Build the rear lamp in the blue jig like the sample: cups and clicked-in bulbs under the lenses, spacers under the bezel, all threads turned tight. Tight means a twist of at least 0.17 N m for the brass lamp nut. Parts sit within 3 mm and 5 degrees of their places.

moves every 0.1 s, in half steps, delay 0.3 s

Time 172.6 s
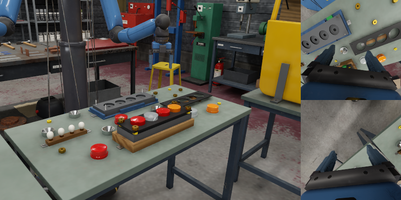C519 R312567514500600500599500513094e322526591 L518573590500600500599500513094e458537637

hold
R500504500 L500504500
R500518500e500518500 L500518500e500518500
R500534500e500536500 L500534502e500536500
R500544500e500544500 L500546500e500544502
R500550500e500542502 L500552500e498542502
R500546500e500542502 L500546500e498540502
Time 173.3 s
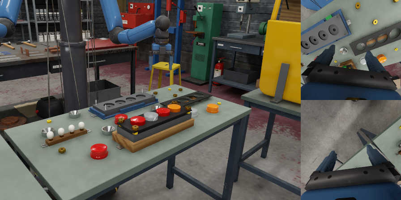C519 R312570514500600500599500513094e322528591 L518576590500600500599500513094e457538637

R500540500e500540500 L500538500e500540500
R500536500e500540500 L500536500e500540500
R500530502e500540498 L500530500e502540498
R500516500e500528498 L500516500e502530498
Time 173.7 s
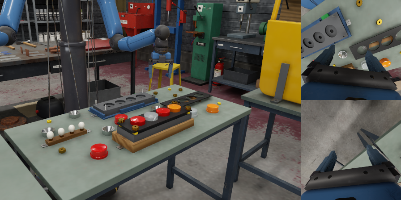C519 R312581514500600500599500513094e322537592 L518586590500600500599500513094e457548638

hold
hold
hold
hold
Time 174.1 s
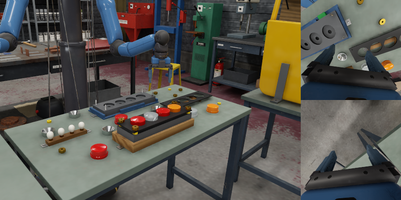C519 R312586514500600500599500513094e322545591 L518592590500600500599500513094e458556637

R516504503500484500500 L498508491500504500500
R534508505500468500460 L496516481500510500476
R552512506500464500460 L495518473500512500500
R566516507500464500460 L496518469500512500500
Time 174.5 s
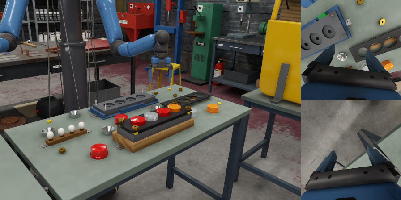C519 R312586514500600500599500514094e322545591 L518592590500600500599500512094e458556637

R572518508500464500500 L496520467500510500500
R574518509500462500460 L494522466500510500500
R571520510500462500460 L492524468500512500500
R571522510500464498472 L494524468498512500500
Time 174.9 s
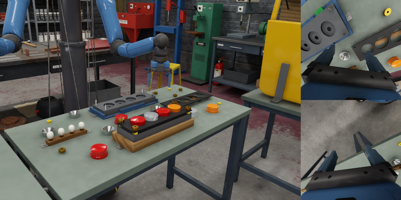C519 R325589515500600500591500541081e326547593 L517596584500600500600500503090e458555635

R572522508500464498500 L494522468498510500500
R570520508500464500500 L494524468500510500500
R570520508500464500500 L494526466500512500500
R572522508500464500500 L496524469500512500500
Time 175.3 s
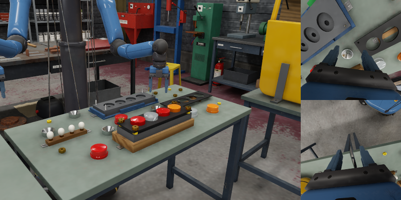C519 R341594517500600500576500565051e332548596 L515602576500600500600500495070e459554632

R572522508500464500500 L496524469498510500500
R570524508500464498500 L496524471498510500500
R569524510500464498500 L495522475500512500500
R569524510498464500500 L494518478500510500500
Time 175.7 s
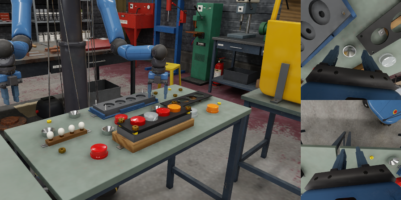C519 R357599519499600500554500584032e338548596 L514607569500600500599500486070e460553628

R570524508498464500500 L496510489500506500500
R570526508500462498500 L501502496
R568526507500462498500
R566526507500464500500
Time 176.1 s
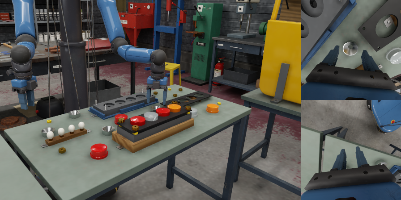C519 R373605521499600500528500596032e344547596 L513612564500600500598500479070e461551624

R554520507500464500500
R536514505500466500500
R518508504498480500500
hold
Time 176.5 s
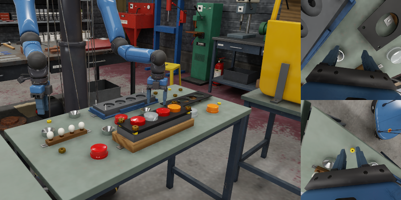C519 R388611523500600500500500600032e351543594 L513612563500600500598500478070e461551624

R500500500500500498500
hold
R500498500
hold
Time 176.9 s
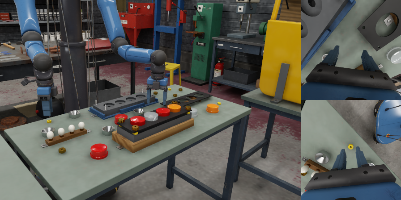C519 R391612523500600500487500599032e354542593 L513612563500600500598500478070e461551624

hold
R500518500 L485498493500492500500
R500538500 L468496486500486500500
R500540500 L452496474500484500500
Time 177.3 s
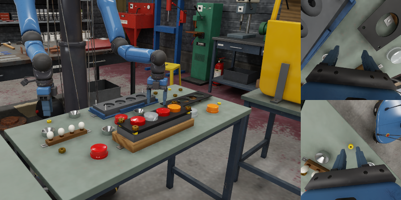C519 R391612523500600500487500599032e354542593 L513612563500600500598500478070e461551624

R498534500 L441496468500482500500
R500522500 L435500467500482500500
R500512500500500500480 L437502467500484500500
R500506500 L448502473500484500500
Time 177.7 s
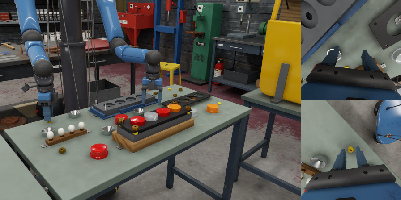C519 R391619523500600500487500599032e355541591 L505611559500600500599500488070e459551623

L463502482500484500500
L482502490
L496500497498498502500
hold
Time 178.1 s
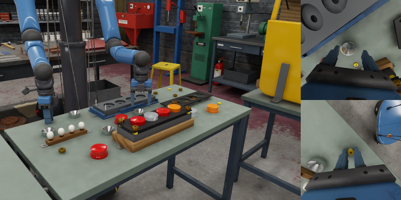C519 R391622523500600500487500599018e355539590 L493612552501600501600499502070e454552622

R500500502500500500492
hold
hold
hold
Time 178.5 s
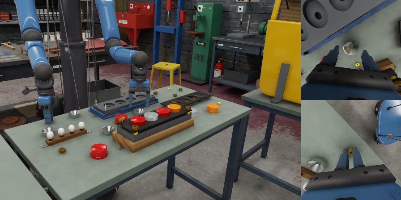C519 R391622523500600500487500599018e355539590 L492612552500600500600500504070e453552622

L500514500
L500528500
L500530500
L500526500
L500518500
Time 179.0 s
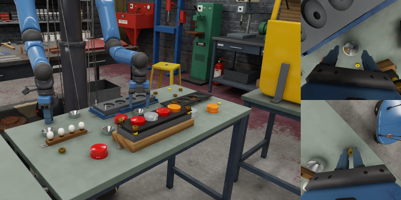C519 R391622523500600500487500599018e355539590 L492614552500600500600500504070e453552622

L500508500
L500502500
hold
hold
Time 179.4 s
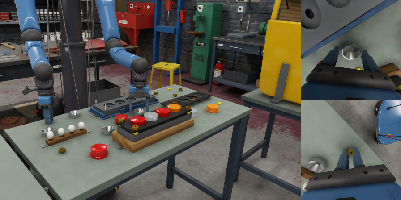C519 R391622523500600500487500599018e355539590 L492619552500600500600500504070e453552621

L500500500500500500477
hold
L500500500
hold
L500500500
hold
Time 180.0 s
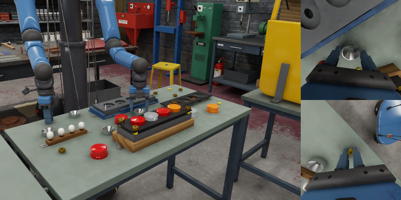C519 R391622523500600500487500599018e355539590 L492620552500600500600500504056e453552621

L500500500500500500494
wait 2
R502484500 L500484502
R505466503 L499468504
R519450516 L499456516500504500500
R537442530 L500452531500508500500
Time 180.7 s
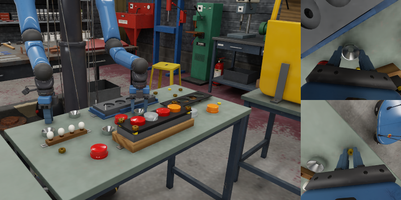C519 R391622523500600501487499599018e355539590 L492619552500600500600500504052e453552621

R553450541 L501460545502510500500
R564464547 L502470553502510500500
R568474550500500500500 L502480560500508500500
R568476550 L502486562500508500500
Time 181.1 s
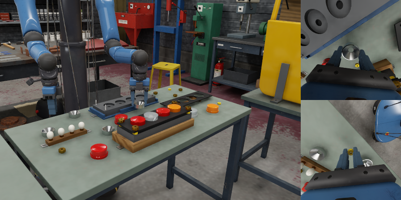C519 R397611527500600500487500599018e356542595 L492610556500600499600500500052e452554625

R567478552 L502490562502510500500
R569480552 L500490561502510500500
R569480551 L500490561500510500500
R569482551 L502492564500510500500
